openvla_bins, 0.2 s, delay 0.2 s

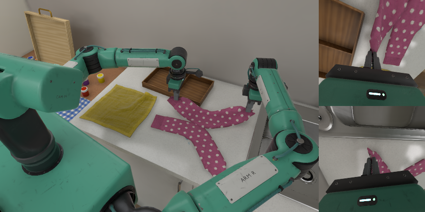R 387 11 933, 1 73 68, -26 66 -71, 3. L 80 -42 997, 3 70 71, -34 67 -65, 3. Base. Camera 757, -3 -71 -71

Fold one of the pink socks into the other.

118 128 98 135 144 141 12 131 112 114 133 140 138 0 128 128 128
